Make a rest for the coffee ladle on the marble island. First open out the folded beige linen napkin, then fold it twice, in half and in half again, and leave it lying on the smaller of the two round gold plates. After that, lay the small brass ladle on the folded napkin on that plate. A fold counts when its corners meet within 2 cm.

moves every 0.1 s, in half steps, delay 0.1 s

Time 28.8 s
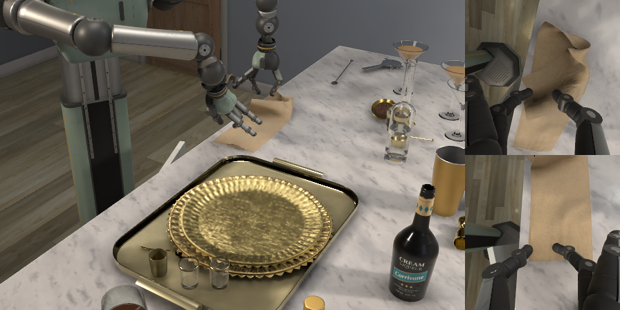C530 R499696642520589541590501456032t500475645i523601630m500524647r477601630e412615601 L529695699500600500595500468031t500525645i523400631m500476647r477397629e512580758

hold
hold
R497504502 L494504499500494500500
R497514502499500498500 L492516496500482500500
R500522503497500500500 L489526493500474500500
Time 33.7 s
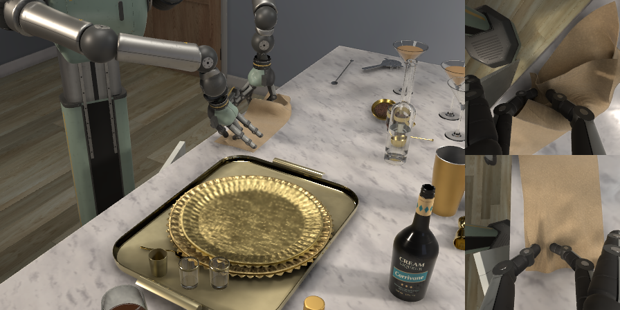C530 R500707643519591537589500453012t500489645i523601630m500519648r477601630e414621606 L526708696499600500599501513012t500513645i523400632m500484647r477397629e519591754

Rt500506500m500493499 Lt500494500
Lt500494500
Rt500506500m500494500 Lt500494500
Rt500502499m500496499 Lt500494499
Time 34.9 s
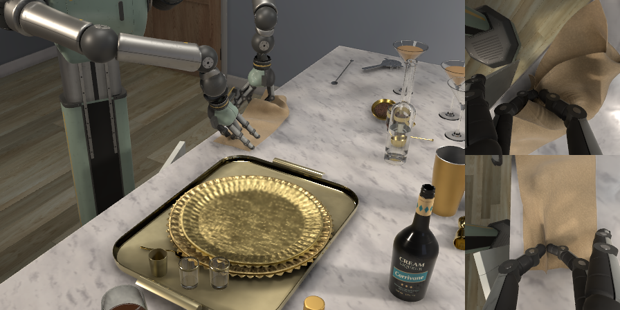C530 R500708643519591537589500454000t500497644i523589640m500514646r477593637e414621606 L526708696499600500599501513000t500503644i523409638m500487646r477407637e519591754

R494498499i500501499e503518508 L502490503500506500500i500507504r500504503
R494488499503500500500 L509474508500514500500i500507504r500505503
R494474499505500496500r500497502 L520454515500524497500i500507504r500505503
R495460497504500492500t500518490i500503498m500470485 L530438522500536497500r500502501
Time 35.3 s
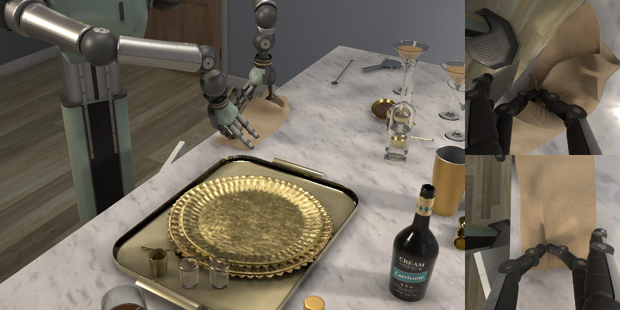C530 R500706642520590538589500453000t500497644i523585642m500514646r477590639e413623604 L528705697499600500600501506000t500503644i523418643m500487646r477414641e516587756

R498450494501500489500t500512494i500503498m500478491r500498501 L541436529500544497500i500503501r500502501
R504442492502500486500t500509496m500483494 L550446532499548498500
R509444493502500486500r500498501 L558456531500548500500i500501500r500502501
R513452490500498487500r500497502 L556464529500544500500
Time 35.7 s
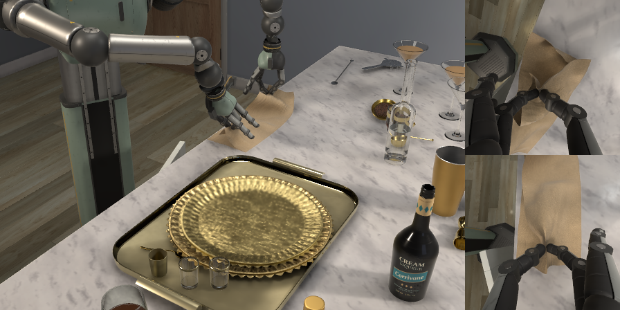C530 R501695641528588539588493453000t500496645i523585643m500513647r477587641e408620597 L538693703500600500596500473000t500503644i523422645m500487646r477416643e510577758

R511464491499498488500i500504497r500497502 L547472524500538500500r500502501
R508472494498500491500 L533478520502528499500
R502482499r500500499 L517484512502518499500
R497492500500500497500r500501499 L505492506r500501500
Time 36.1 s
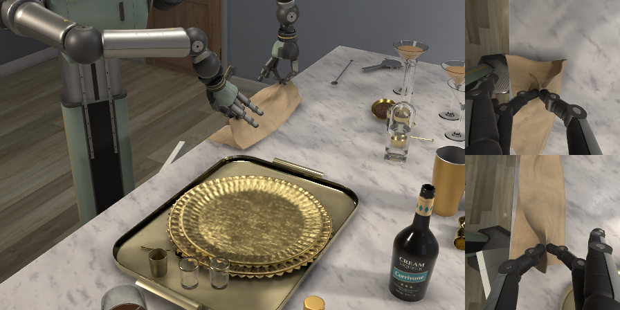C530 R504688640534586539588486454000t500496645i523584643m500513647r477585643e407617595 L548687708500600500587500450000t500503644i523422645m500487646r477418644e509574758

Rr500499500
Rr500496502 Lr500502500
Lr500503501
Rr500496502 Lr500503501
R497496500499500498500r500497501 L497496500
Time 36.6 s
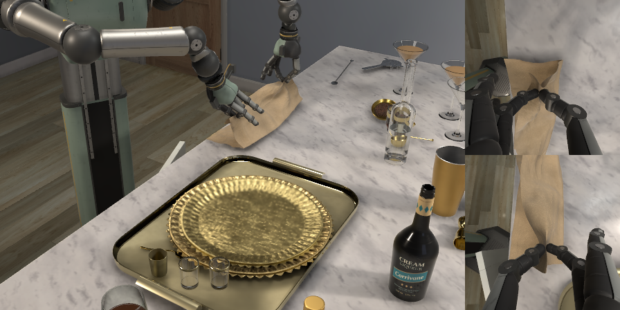C530 R504688639534586539588486454000t500496645i523584643m500513647r477581644e406618595 L548687708500600500586500449000t500503644i523422645m500487646r477421644e509574757

R503480495496500495500 L505478496499500498500
R513460490495500491500r500498501 L514458492496500495500
R523434484493500485500e500462497 L525432483495500494500
R533414477488502479500e496452495 L532412480495500494500
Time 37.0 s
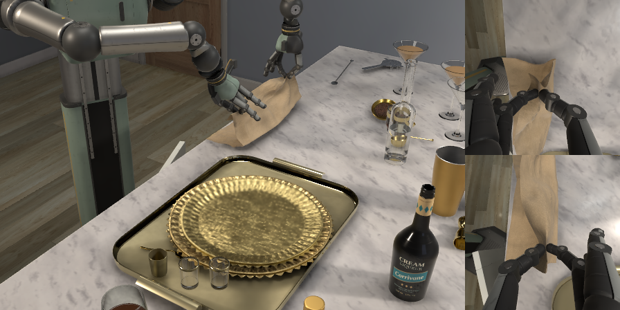C530 R507679637540584536587478455000t500496645i523584643m500513647r477578645e405613594 L552679706503600498586497449000t500503644i523422645m500487646r477422645e507571758

R537404473487502477500e498448501 L538402477494500492500
R539404475487500477500 L539402475493500491500
R545402473486500476500 L545400473493500488500
R548408470487500477500 L549406469490500485500
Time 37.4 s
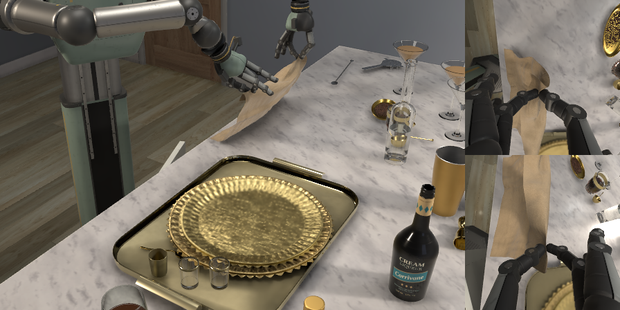C530 R517659631554579527581459458000t500496645i523584643m500513647r477578645e404603594 L561657700510599493585488449000t500503644i523422645m500487646r477422645e503565757

R552410466487502477500 L552408466489500483500
R554412465487502477500 L554410465488500481500
R554414462486500476500e513462523 L556412464487500480500
R556420461487500474500e513468523 L559420461487500480500
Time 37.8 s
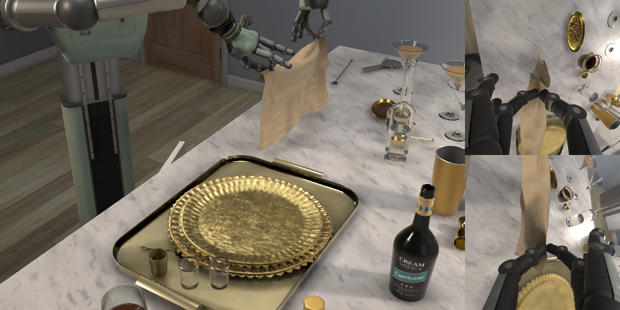C530 R529639623567571520572442462000t500496645i523584643m500513647r477578645e406594598 L574638692523596485583472451000t500503644i523422645m500487646r477422645e502561754

R567450455486500473500t500511495m500482492e521494527 L569452456488500481500
R573488450486500470500e526522523 L574494452489500483500
R554538465490500477500t500513493m500479490 L551546468
R522578485t500515492m500476488 L513584490500498500500
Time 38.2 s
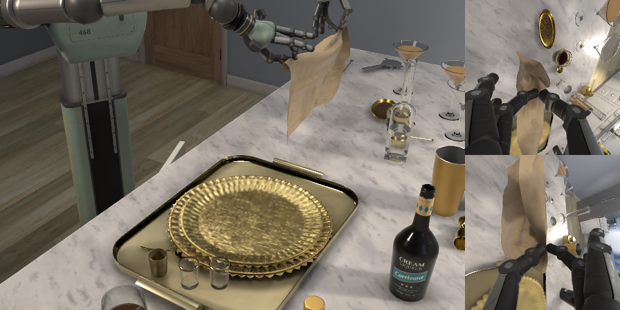C530 R544636613579559514560427469000t500496645i523584643m500513647r477578645e410597601 L589636683533592478579461453000t500503643i523422645m500487646r477422645e508564748

R483594511502500503500t500517491m500473486 L474594515505498506500
R454590529508500514500t500512494m500481491r500499500 L448586531509500511500
R439584538510500520500t500510495m500484493 L434580539508502514500
R434582539511502524500i500505497e494524492 L433582540510500515500
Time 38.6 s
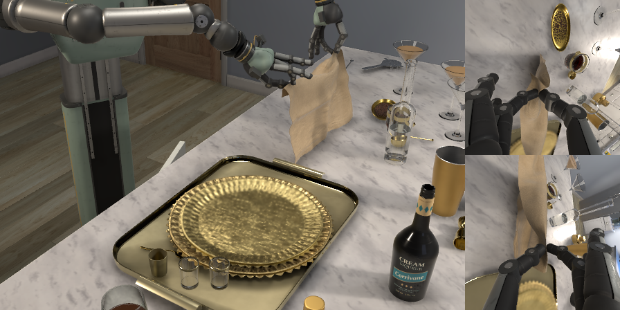C530 R537656618574565517566433465000t500496645i523584643m500513647r477577646e408607597 L580656688525595483582470451000t500503643i523422645m500487646r477422645e510570752

R437582540514500527500e499520498 L435582541510500515500e505518509
R440582537514500527500 L437582540511500517500
R441578539514500527500t500512494m500480491r500501500 L437578540510500515500
R437582540512500529500t500510495m500483493 L433582540510500515500
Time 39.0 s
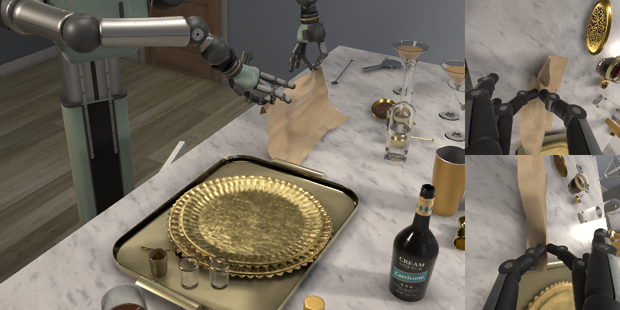C530 R524675626560576524577452459000t500496645i523588641m500513647r477577645e407613595 L566675697514599491585483450000t500503643i523422645m500487646r477422645e510573755

R441564539510500525500t500511495m500482492 L440564537509500511500
R444554536510500523500t500510495m500484493 L444556536507500509500
R448546534510500523500e507514509 L448548534505500506500
R446546532510500523500e509512508 L445548533504500505500
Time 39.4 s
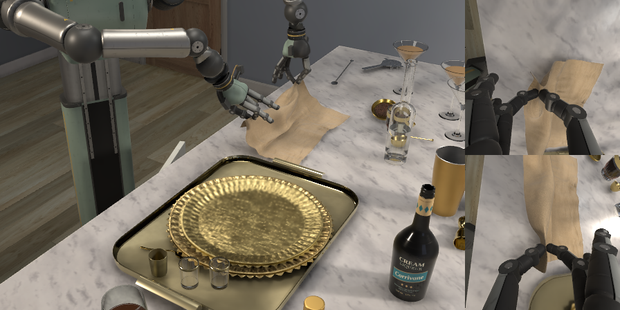C530 R512688634546584530584470455000t500496645i523588641m500513647r477578645e407618596 L554688704507600496586492449000t500503644i523422645m500487646r477422645e510574756

R449544532510500523500 L448546534504500505500
R448546534509500524500 L448548534502500506500
R449544535509500524500 L448546534502500506500
R449542532509500521500 L449544532504502505500
